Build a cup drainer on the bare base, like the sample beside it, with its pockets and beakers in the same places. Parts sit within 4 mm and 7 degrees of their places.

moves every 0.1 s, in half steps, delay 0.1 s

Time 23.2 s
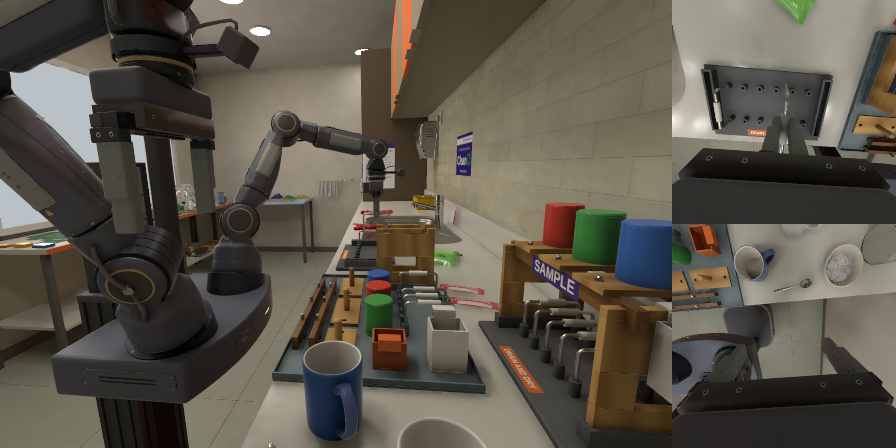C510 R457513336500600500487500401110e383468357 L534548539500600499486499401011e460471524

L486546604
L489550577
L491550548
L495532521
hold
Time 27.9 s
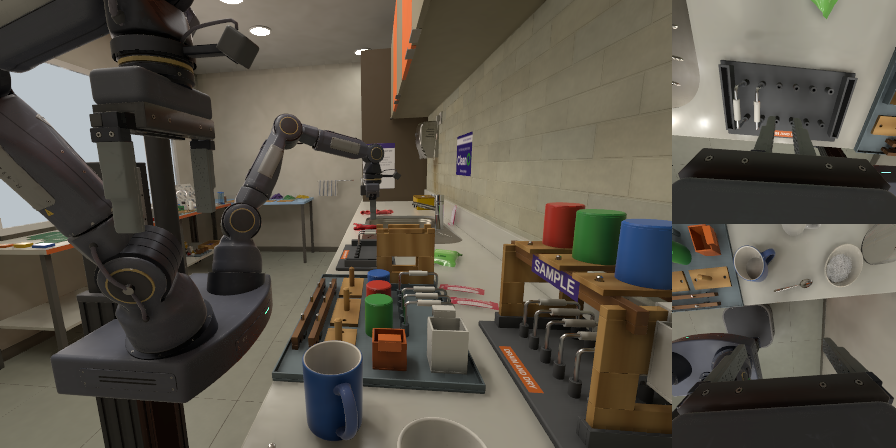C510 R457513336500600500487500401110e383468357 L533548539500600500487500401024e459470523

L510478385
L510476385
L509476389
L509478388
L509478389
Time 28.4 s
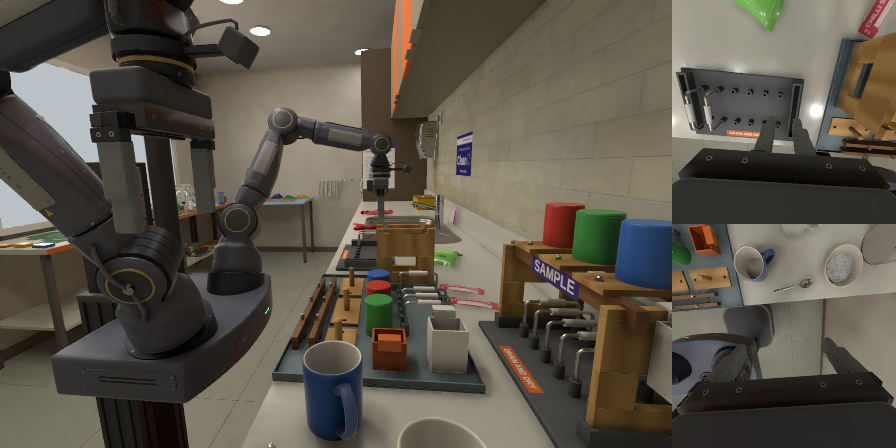C510 R457513336500600500487500401110e383468357 L536542510500600500487500401024e460467516

L511478387
L510482385
L511486389
L509488389
L511490387e539514462
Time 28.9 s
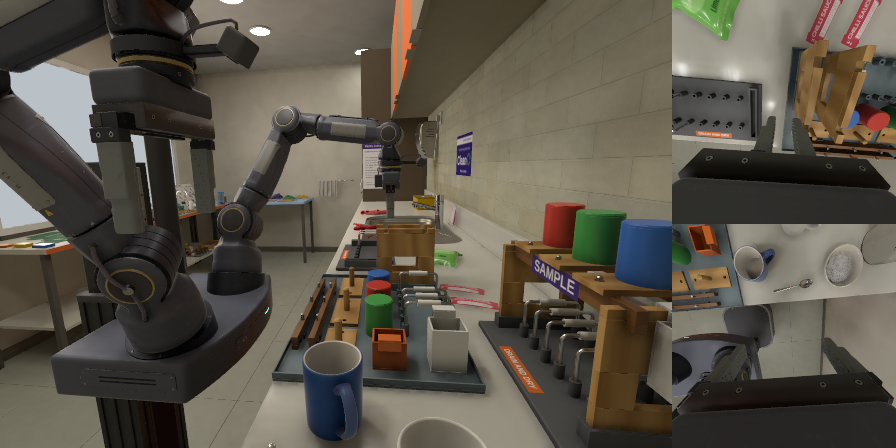C510 R457513336500600500487500401110e383468357 L539538480500600500487500401024e468468507

L510492385
L510496385
L509500388
L509522394
L510544398
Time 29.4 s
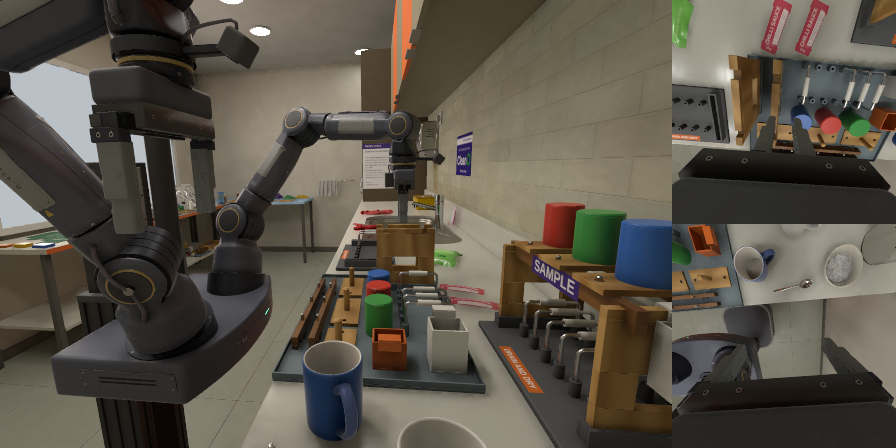C510 R457513336500600500487500401110e383468357 L542537451500600500487500401024e478473493

L510556402
L508558403
L508558403
L508558407
L506558431
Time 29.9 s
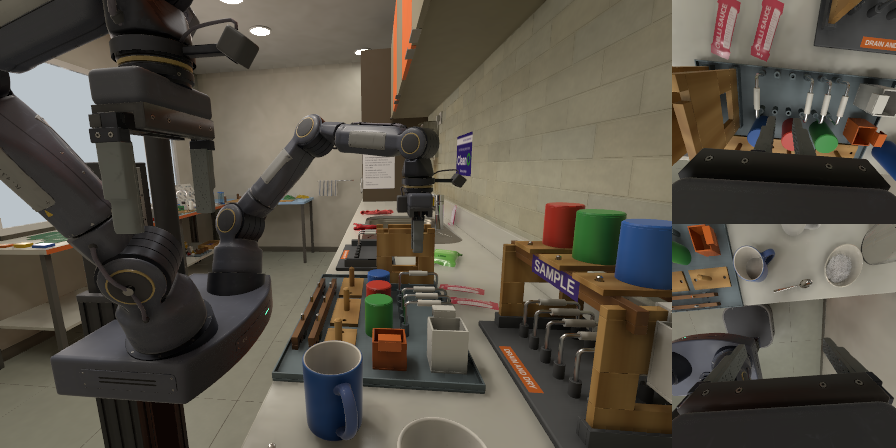C510 R457513336500600500487500401110e383468357 L544552425500600500487500401024e488483475

L503554458
L501534485
hold
hold
hold
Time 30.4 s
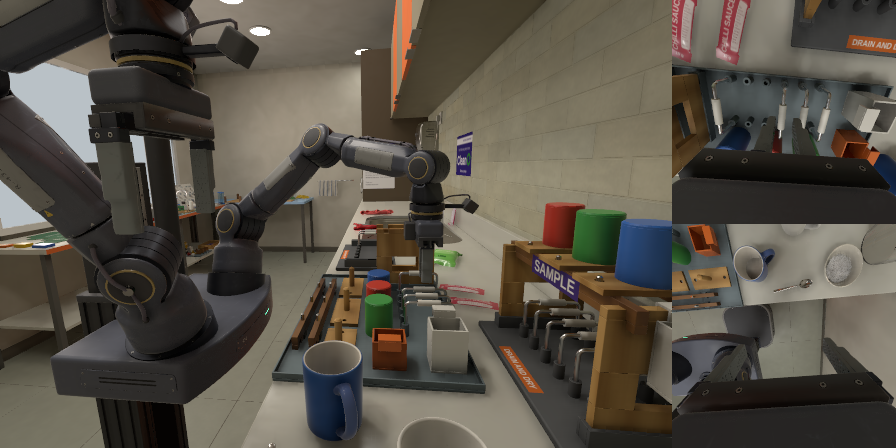C510 R457513336500600500487500401110e383468357 L545561417500600500487500401024e490487471

hold
hold
L498498505
hold
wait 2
L500518504
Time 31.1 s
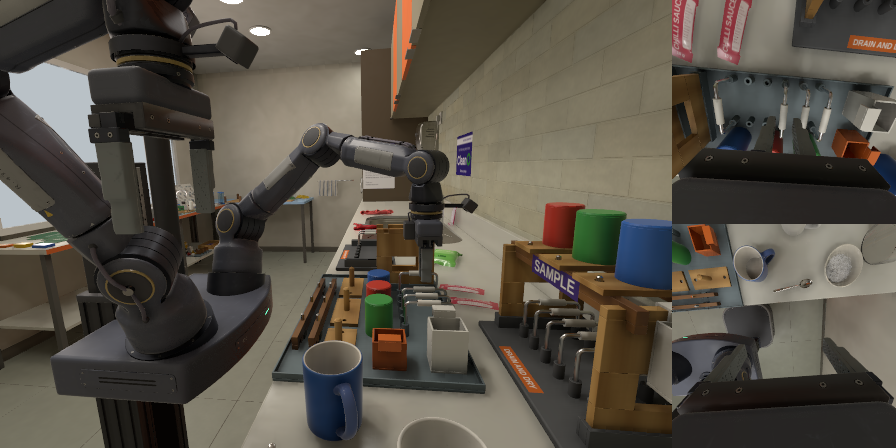C510 R457513336500600500487500401110e383468357 L545561417500600500487500401024e490486471

L498536505500502500500
L498546505
L499540503
L497526503
hold
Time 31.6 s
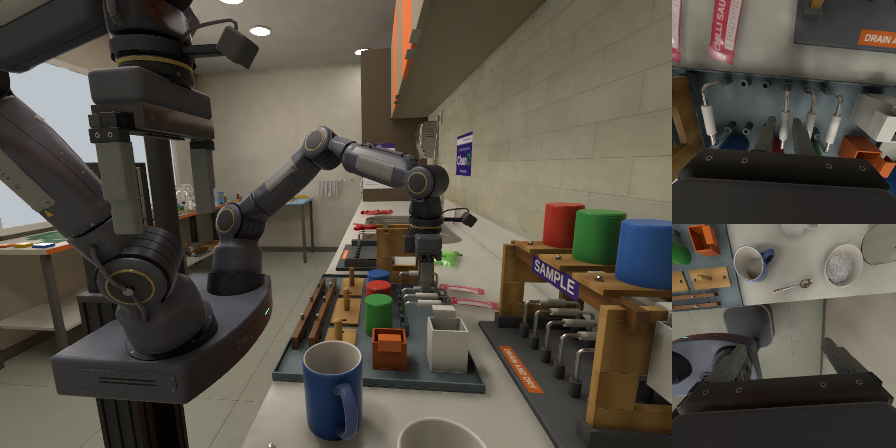C510 R457513336500600500487500401110e383468357 L545570417500600500486500401024e492489471

hold
L498498501500500500476
hold
hold
L499498503
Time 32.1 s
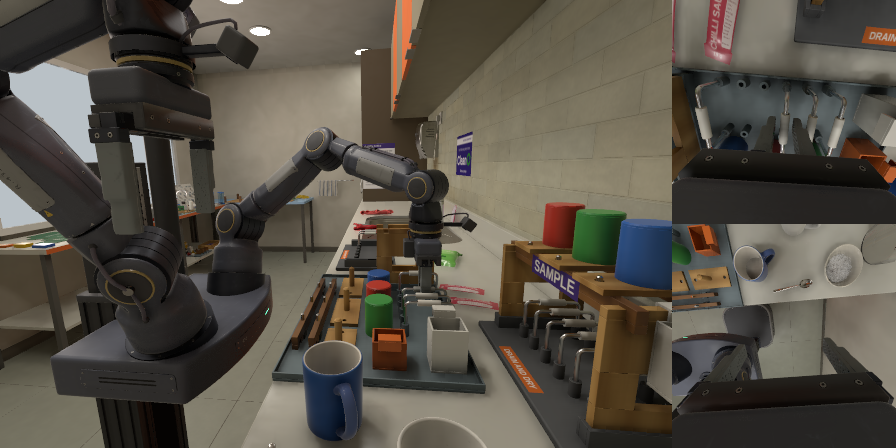C510 R457513336500600500487500401110e383468357 L545571417500600500486500401017e492489471

hold
hold
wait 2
L499470503
L499438503e491486510
L498406505
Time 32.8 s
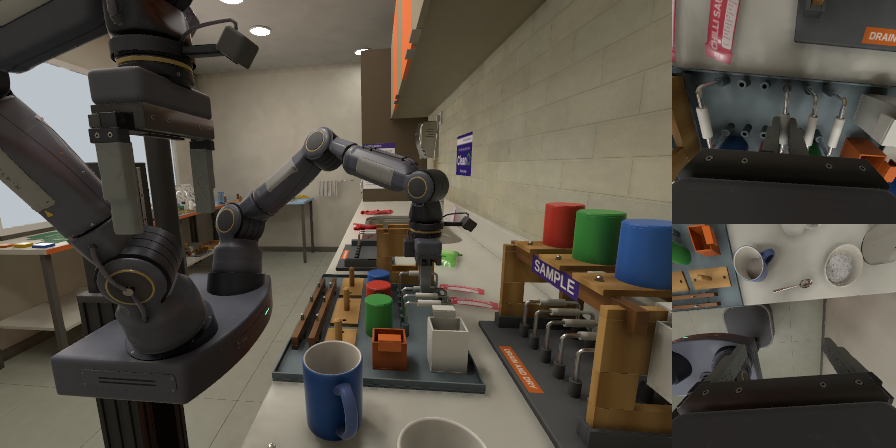C510 R457513336500600500487500401110e383468357 L545569418500600500486500401011e492489471

L496394517
L493398543
L489416573
L488424592
L486428593
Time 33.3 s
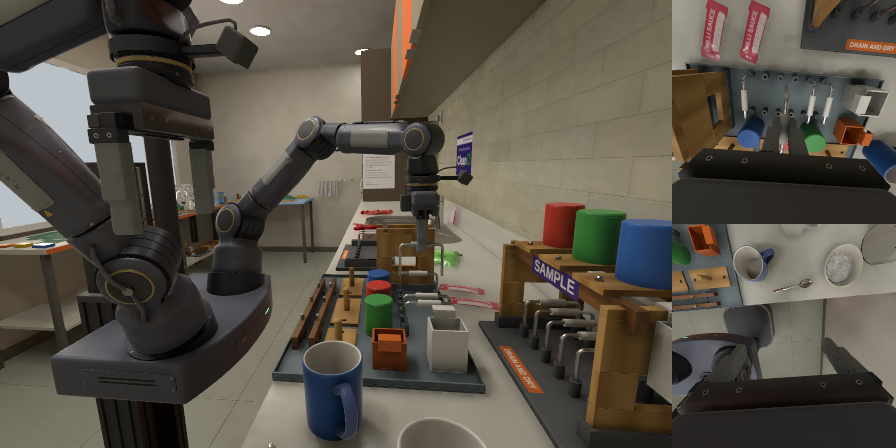C510 R457513336500600500487500401110e383468357 L544543428500600500486500401011e484478481

L487428595500500500500
L487432595
L486436599
L485446606
L484464611
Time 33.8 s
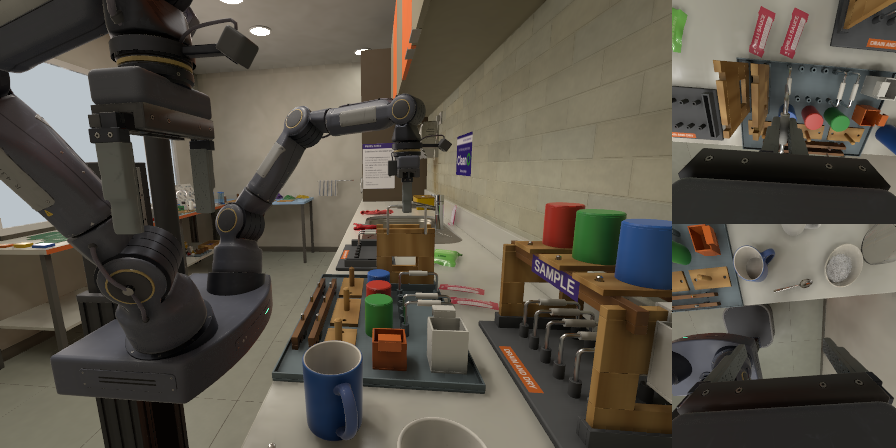C510 R457513336500600500487500401110e383468357 L541528449500600500486500401011e476471494

L485480613
L485500613
L484514615
L484526611
L485534608
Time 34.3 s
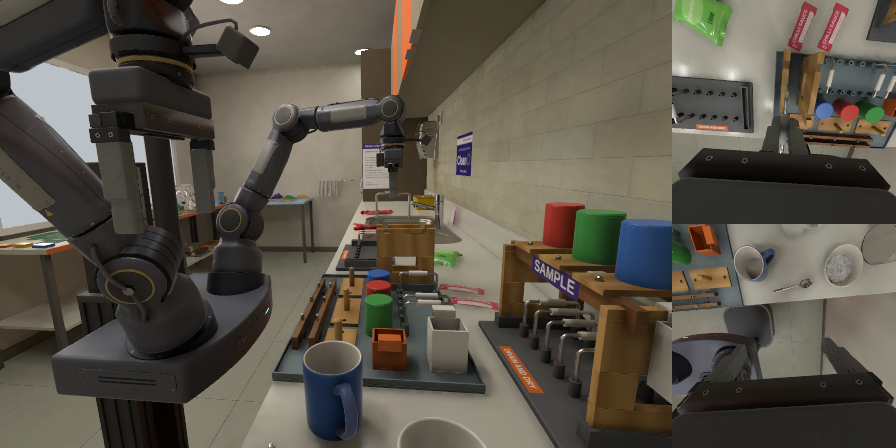C510 R457513336500600500487500401110e383468357 L538524479500600500486500401011e465467507

L484542609
L483546607
L484548604
L485548602
L486550604
